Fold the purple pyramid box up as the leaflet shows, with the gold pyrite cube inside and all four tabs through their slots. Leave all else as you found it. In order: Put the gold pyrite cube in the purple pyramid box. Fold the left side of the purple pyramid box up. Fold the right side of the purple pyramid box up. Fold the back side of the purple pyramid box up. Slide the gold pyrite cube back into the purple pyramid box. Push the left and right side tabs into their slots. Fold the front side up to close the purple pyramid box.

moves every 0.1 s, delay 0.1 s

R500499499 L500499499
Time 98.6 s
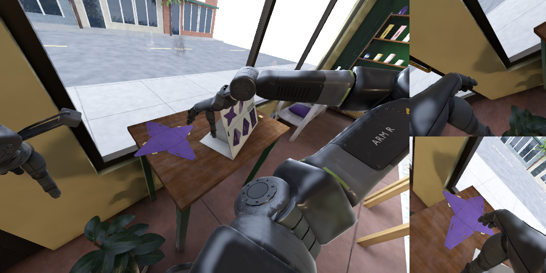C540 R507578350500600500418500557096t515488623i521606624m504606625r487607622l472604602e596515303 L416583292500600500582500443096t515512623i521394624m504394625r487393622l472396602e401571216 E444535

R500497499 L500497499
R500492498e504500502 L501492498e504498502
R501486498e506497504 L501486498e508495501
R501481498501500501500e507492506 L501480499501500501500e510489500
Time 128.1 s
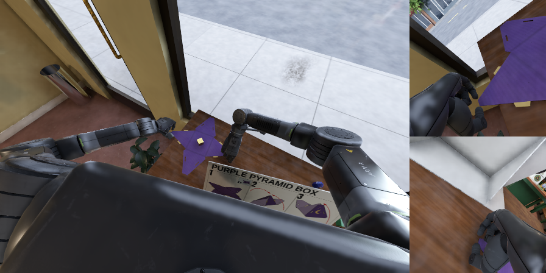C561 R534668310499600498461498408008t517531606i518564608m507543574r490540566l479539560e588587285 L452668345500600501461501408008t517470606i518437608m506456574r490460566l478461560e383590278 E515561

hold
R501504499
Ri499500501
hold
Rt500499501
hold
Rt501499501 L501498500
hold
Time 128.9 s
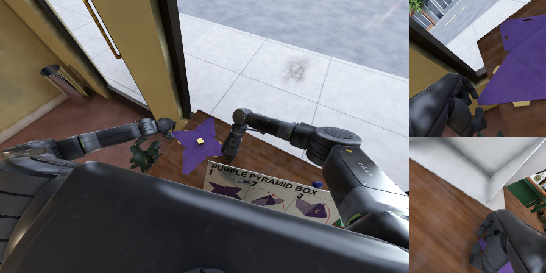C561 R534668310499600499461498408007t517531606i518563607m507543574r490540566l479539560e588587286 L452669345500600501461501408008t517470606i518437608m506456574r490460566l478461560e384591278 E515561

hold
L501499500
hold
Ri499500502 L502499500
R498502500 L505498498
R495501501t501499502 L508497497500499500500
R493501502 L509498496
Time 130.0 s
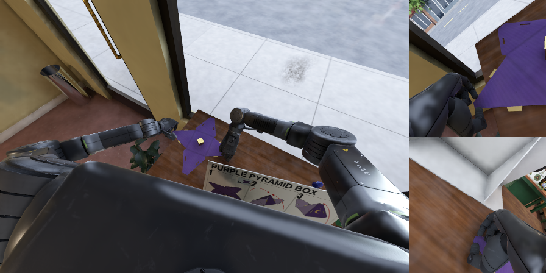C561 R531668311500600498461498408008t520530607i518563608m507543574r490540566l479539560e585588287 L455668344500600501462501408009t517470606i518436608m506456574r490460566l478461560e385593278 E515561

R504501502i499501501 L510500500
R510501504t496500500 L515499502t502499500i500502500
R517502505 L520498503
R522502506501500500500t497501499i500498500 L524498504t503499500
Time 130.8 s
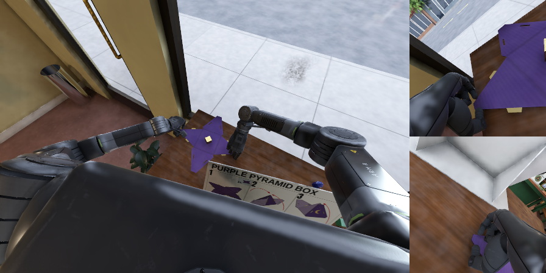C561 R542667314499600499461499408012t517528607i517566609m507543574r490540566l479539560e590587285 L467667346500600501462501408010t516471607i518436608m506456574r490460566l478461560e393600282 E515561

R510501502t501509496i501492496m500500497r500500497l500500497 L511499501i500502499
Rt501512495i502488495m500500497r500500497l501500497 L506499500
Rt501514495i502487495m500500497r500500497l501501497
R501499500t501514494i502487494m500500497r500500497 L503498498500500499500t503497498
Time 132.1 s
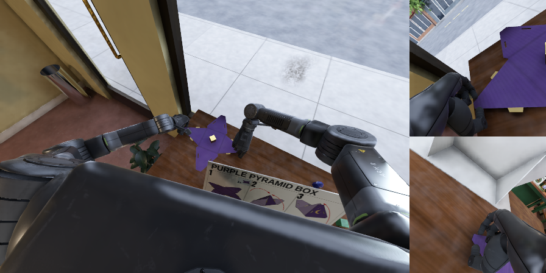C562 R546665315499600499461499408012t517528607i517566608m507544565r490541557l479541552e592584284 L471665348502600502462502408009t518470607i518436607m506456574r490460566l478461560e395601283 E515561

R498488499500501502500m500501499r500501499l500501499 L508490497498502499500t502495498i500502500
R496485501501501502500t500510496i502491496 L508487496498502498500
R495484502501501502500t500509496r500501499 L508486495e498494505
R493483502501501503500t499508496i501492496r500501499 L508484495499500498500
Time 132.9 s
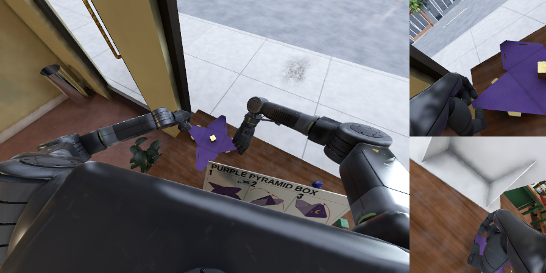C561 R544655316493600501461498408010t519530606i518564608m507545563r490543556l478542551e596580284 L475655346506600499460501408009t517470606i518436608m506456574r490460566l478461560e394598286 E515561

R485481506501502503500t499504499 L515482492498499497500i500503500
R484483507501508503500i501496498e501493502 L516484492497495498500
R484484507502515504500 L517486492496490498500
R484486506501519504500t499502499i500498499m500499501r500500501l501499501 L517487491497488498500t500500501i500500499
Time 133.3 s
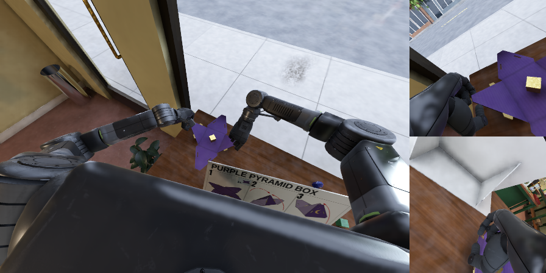C562 R538648319489599503456498410009t518531606i518564608m507545563r490543556l478542551e597578285 L481648343510599496463500407004t520466604i518438608m506456574r490460566l478461560e396599287 E515561

R483489504499519504500t500501499m500499503r500499503l501499502 L516489489498491498500t499501502i500499500
R481491503498519504500m500499504l501499503 L514491487499501498500t499502502
R480492503498519504500t500502499r500499503 L513493488500511498500t498503501i500499500
R480494504499519504500t500502500m500500502l500499502 L512495490502517497500t499503502
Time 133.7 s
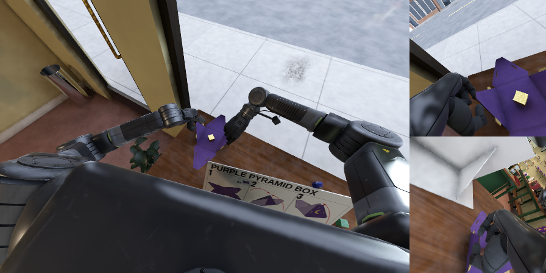C562 R530643321485599506433494426008t517531606i518563607m507544565r490542558l479541553e598579283 L488644339514599494473498404004t519466606i518437608m506456574r490460566l478461560e401603288 E515561

R482496504499518504500e504503496 L512497492502517496500t499503501
R489498502499511503500m500500502r500500501 L508498494501511498500
R496499499500504501500r500500502l501500501
Ri500500501m500500502l501500502
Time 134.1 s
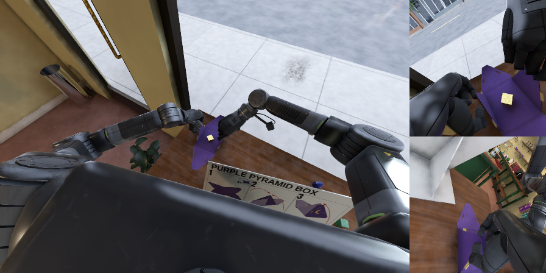C562 R523641323482598507418489444006t518532606i518562607m507544568r490541560l478540555e600580282 L492642336516598492453501412008t518469607i518437608m506456574r490460566l478461560e399601289 E515561

Rt500498500i500501501m500500506r500499505l500499504
Rt500497501r500499505l500499504
Rr500499503
Rr500500501
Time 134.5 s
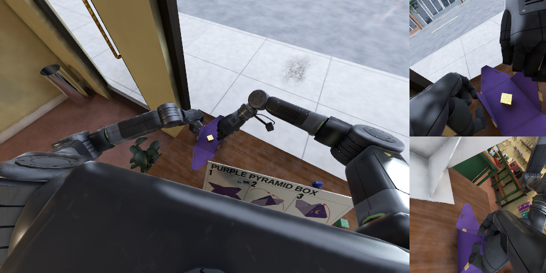C562 R522641323482598508418489444007t518531606i518563608m507544573r490540565l479539558e600580281 L492642336516598492453501412008t518470607i518437608m506456574r490460566l478461560e399601289 E515561

Rt500498500i500501500
R495499499500504501500t499492500i499507500 L501500499500502498500
R489499500499508501500t498486500i498512500 L501502498499506495500i499500500
R485499500499511501500t498485500i498513500 L501504498499508493500
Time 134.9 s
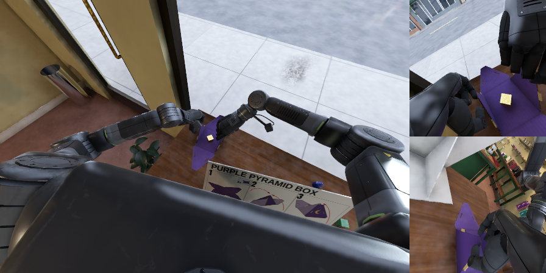C562 R521642323482598508416489448015t517525607i518567608m507544574r490540566l479539559e600580281 L493643336518598492451502413008t518470607i518437608m506456574r490460566l478461560e399601289 E515561

R483499500499512502500t497488499i499508500 L501504498499508493500
R484499501499513503500t498492498 L505507497497507490500
R485498503498515503500 L511511496495505486500
R485498505498516503500t500498498 L512515497493501484500
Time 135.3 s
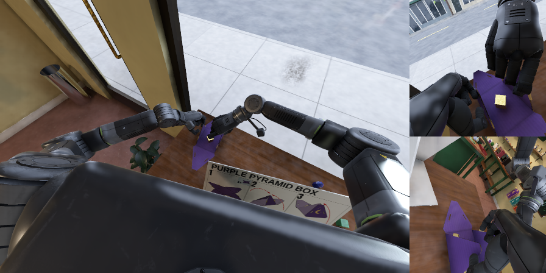C562 R514641324481598509408485464033t514512608i516577608m507544574r490540566l479539559e600582281 L495645335530594486442506419009t518470607i518437608m506456574r490460566l478461560e396598288 E515561

R485499506498516503500t501499497e498501501 L510516498491498484500
R485499506497516502500t501500497e497498503 L507515500489496484500
R487500506496516500500t501500497e496497505 L505513500489494485500
R489500506496515499500t501500497e496495506 L502511500489494486500
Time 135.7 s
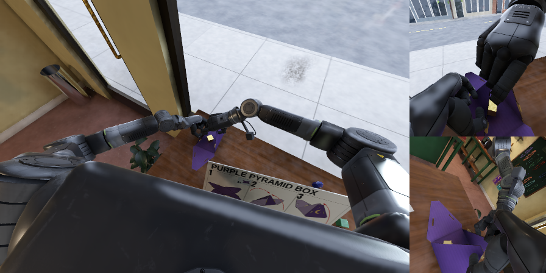C561 R507642327480598509402482488032t515514607i516577608m507544574r490540566l479539559e599583281 L499652335552582475446508416009t518470607i518437608m506456574r490460566l478461560e396600286 E515561

R492500505496516498500t501500497 L501509499488494487500
R496499505496517497500 L500504500490494491500
R500500505496517497500t500499497 L501501499493495496500
R502501505495517496500 L501499499496497499500
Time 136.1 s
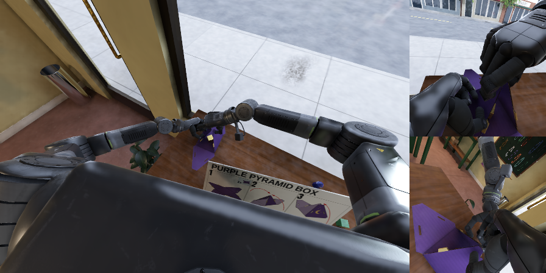C562 R505642330486599507402485513029t516516607i516577608m507544574r490540566l479539559e598579284 L500655335566568468455502411009t518470607i518437608m506456574r490460566l478461560e396601285 E515561

R503501505495516494500 Li499499501
R503501505495516493500
R503501504496516492500e493488509
R502501502497511494500e494491507 L489501507504502502500
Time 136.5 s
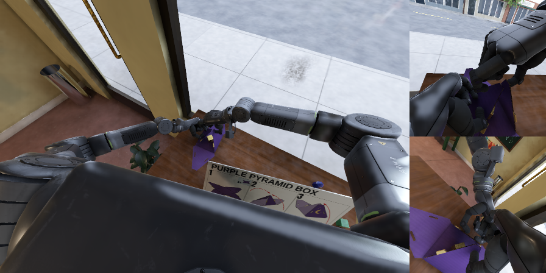C562 R506643332496600502407496537028t516517606i516577608m507544574r490540566l479539559e596575287 L500655335567567468456500410009t518470607i518436608m506456574r490460566l478461560e396601285 E515561

L473502518508505505500
Rt499497498 L473501517508505505500
L488500507504503502500i500500499
Li500501499
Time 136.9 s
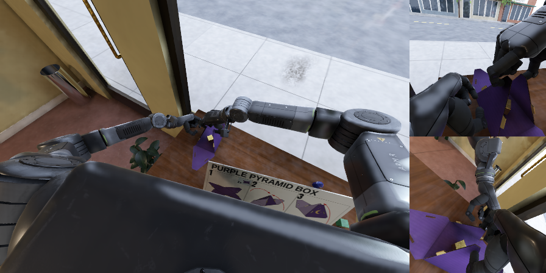C562 R506643333500600500410500543028t516517606i516577608m507544574r490540566l479539559e595573288 L491656340562573470451506413009t518470607i517436609m506456574r490460566l479461560e394598286 E515561

Rt500497498
hold
hold
R500499499t500499500
hold
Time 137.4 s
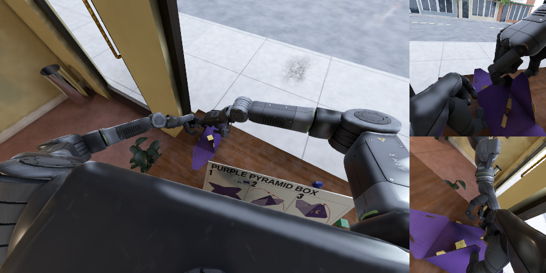C562 R506643333500600500410500543029t516517607i516577608m507544574r490540566l479539559e595573288 L491656340562573470451506413009t518470607i518436608m506456574r490460566l479461560e394598286 E515561

hold
Rt500501500
Rt501500502i500502503
Rt502495509i498509511
Rt500485516i498519516
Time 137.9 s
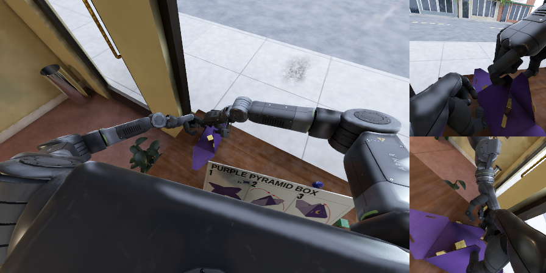C562 R506643333500600500410500543030t516516608i516579610m507544574r490540566l479539559e595573288 L491656340562573470451506413009t518470607i518436608m506456574r490460566l479461560e394598286 E515561

Rt499476514i499524512
Rt498478507i501514505
Rt501487501i501508500
Rt500495500
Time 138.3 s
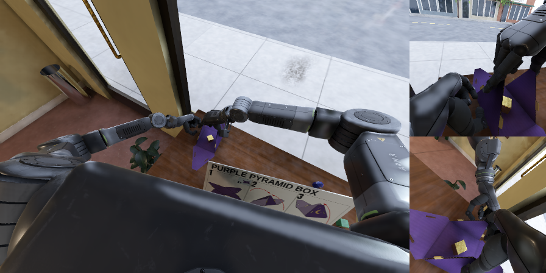C562 R506643333500600500410500543067t515491624i515603625m507544574r490540566l479539559e595573288 L491656340562573470451506413009t518470607i518436608m506456574r490460566l479461560e394598286 E515561

Rt499498500
hold
hold
R501498498i500499500 L504498507506505502500t500501499i500499500
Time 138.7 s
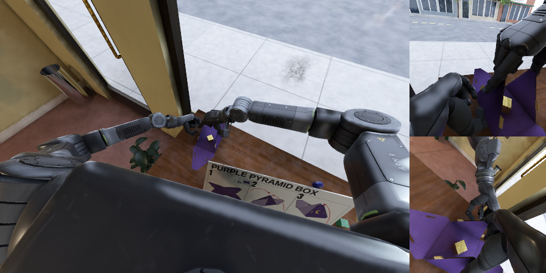C562 R506643333500600500410500543071t515488623i515604624m507544574r490540566l479539559e595573288 L491656340562573470451506413009t518470607i518436608m506456574r490460566l479461560e394598286 E515561

R502497498t500506501i500493501 L507496516512510504500t499506500i499493500
R503497498t500512501i500488501 L508495519515511504500t498512501i498488500
Rt500515501i500491500 L508496519515511504500t497512501i498488500
R501498498t500513500 L508497518515512504500t498508500
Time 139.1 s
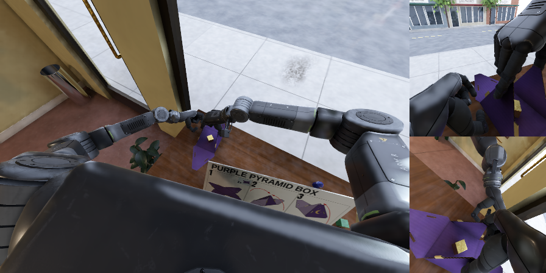C562 R507643332500600500410500543057t515496624i515593627m507544574r490540566l479539559e595572288 L493655347554580476439517422021t517478607i517428608m506456574r490460566l479461560e398600288 E515561

R501497498t500512500i500493499 L507497517514512504500
R501498498t500514500i500490500 L506497516514511504500t501501499
R500498498t500513500i500489500 L507497516515511504500
R500499498501500500500t500512500i500489500 L507498515515512504500
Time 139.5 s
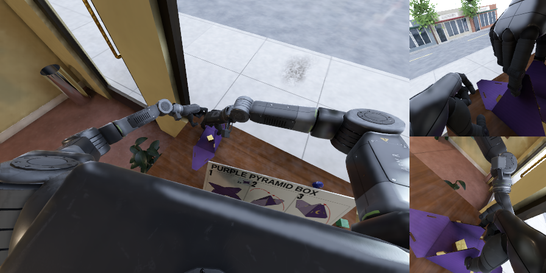C562 R507642332500600500410500543038t515511624i515584626m507544574r490540566l479539559e596572288 L496655356546588485426528439029t516483607i516423608m506456574r490460566l479461560e404602293 E515561

R500498498t500496500i500489500 L507498514514512504500
Ri500488500 L506498513515511504500
R501499498501500499500t500499500i500498500 L507498512515511504500
Rt500506499i500500499m500500498r500500498l500500499 L508498511514511504500
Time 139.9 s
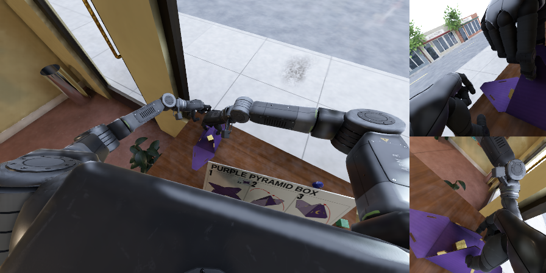C562 R507642332500600501410500543032t515511624i515572626m507544574r490540566l479539559e596572288 L498655362539592497415534460029t517483607i516423608m506456574r490460566l479461560e410603297 E515561

Rt501510499i501499499m500500497r500500497l500500498 L510499511513511504500
R500498499l500500497 L513500509513512505500
R500498499501500500500t500504500m500500497r500501498 L517500508513512505500
Rt500503500 L520500507513511505500
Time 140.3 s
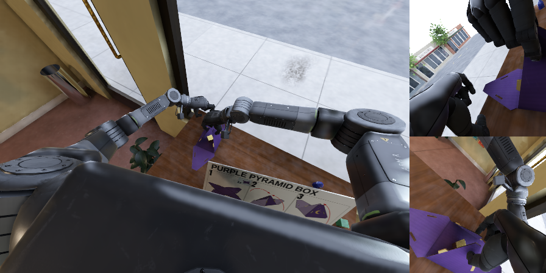C562 R507642332501600502410500543023t515519624i516572625m507544571r490540563l478539557e596572288 L503655368533594509408534483029t517483607i516423608m506456574r490460566l479461560e417603301 E515561

R501499498501500500500r500501499 L521501506513511505500
R500499498i500498500l500501499 L522502504513511506500e519496511
R500499498501500499500t500502500 L523502503514511505500e520497511
R499498497505500498500i500498500 L523502503514511505500
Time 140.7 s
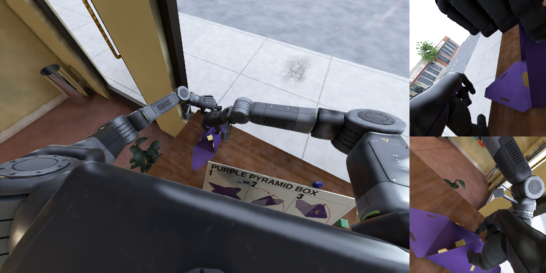C562 R507642332501600503410500544022t515521624i516571625m507544570r490541562l478540556e596572288 L511656371528593522404528505029t517483607i516423608m506456574r490460566l479461560e425603306 E515561

R499498496509500496500t500502500i500498500 L522503502513511505500
R499499495510500495500t500502500i500498500m500500499 L521504500513511505500
R499499495510500495500t500502500 L519504500513511505500
R498499495511500495500t500503500i500498500 L515506499511510504500
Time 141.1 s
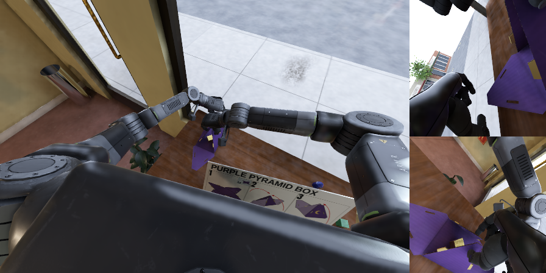C562 R506642331507599515410500543019t515522624i516569625m507544569r490541562l478540556e596573287 L521658373527590536405518525029t517483607i516423608m506456574r490460566l479461560e434602309 E515561

R498498495511500495500i500497500 L512508499508509502500
R497498494511500495500 L510512499506507500500
R497499495510500495500t500502500 L509514498504505499500
R499499497506500497500t500503500i500497500 L505510498
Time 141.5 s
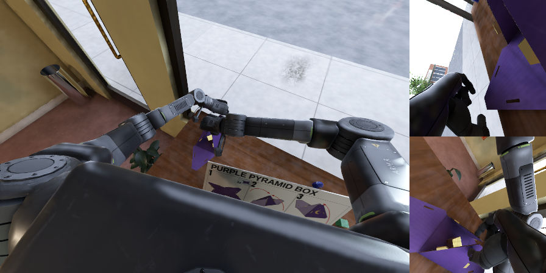C562 R506641330514594531410500544016t515524624i516567625m507544569r490541562l478540556e595578286 L526663373529586542409512538029t517483607i516423608m506456574r490460566l479461560e441603309 E515561

R500499498
Rt500503500
Ri500497499
Rt500503499i500497499
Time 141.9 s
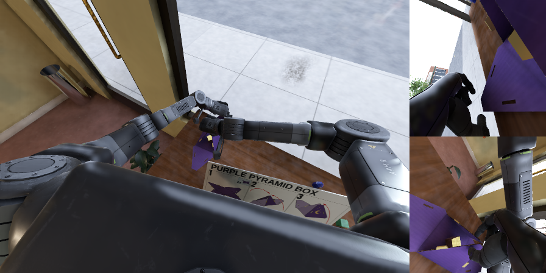C562 R506641329516593534410500544013t515527624i516566625m507544569r490541562l478540556e595579285 L527665373530585543409512540029t517483607i516423608m506456574r490460566l479461560e443604308 E515561

Ri500497499
Rt500502500
hold
R500500499i500499500m500500501 L499502499
Rt500499500i500501500m500500502r500499502l501500501 L498507499
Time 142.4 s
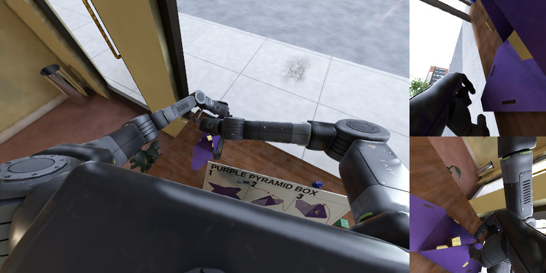C562 R506641329516593534410500544010t515529624i516564625m507544569r490541562l478540556e595579285 L527665373530585543409512540029t517483607i516423608m506456574r490460566l479461560e443604308 E515561

R500502499t500497500i500504500m500499504r500500502l500500502 L499511498
R500503499t500496501i500505501 L499511499
R500503499m499500503r500500502l500500502 L500509499
R501502499t500499500 L501505499
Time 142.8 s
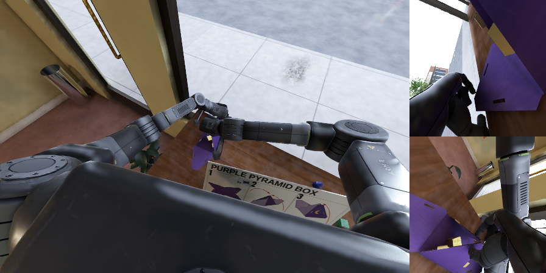C562 R506642330516593534410500544014t515526624i516567625m507543572r490541564l478540557e594580285 L526669373530585543409512540029t517483607i516423608m506456574r490460566l479461560e445605308 E515561

R501502499m500501502 L503501497500501498500
Ri499500500m500500501r500499501l500499501 L508498494499502496500
L508494491498503495500
L505488492497504494500
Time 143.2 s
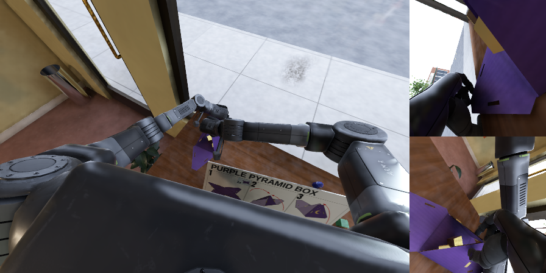C562 R506643330516593534410500544016t515525624i515569626m506544574r490540565l478540558e594580285 L528670372533585541410515541029t517483607i516423608m506456574r490460566l479461560e447606307 E515561

L501482494495504495500
Ri500499499 L499479495493503496500
L498476495490502498500
Ri500499500 L497474494487501500500t499500500e494488511
